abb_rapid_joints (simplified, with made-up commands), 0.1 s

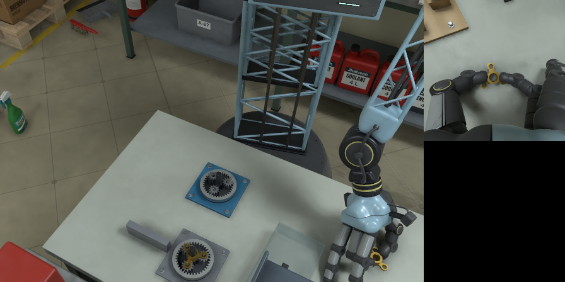R joints -40 60 -25 111 -43 -34 121, 740 289 9, 47 34 -82, 71 -69 12, 21, tips 0 -25 157, 30 111 168, 0 19 160, -30 117 164. Torso joints 695. Camera 1208 16 903, -62 -14 -77, -23 97 0
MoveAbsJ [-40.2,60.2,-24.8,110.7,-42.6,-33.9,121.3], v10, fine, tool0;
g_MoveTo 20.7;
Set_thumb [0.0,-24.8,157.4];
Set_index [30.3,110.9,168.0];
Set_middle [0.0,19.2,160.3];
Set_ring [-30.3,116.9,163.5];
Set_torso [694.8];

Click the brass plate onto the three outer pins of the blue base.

MoveAbsJ [-39.9,60.2,-24.5,110.7,-43.0,-33.9,121.6], v20, fine, tool0;
g_MoveTo 6.2;
Set_thumb [0.0,-21.2,156.7];
Set_index [30.3,103.3,172.5];
Set_middle [0.0,12.5,157.5];
Set_ring [-30.3,109.5,169.0];
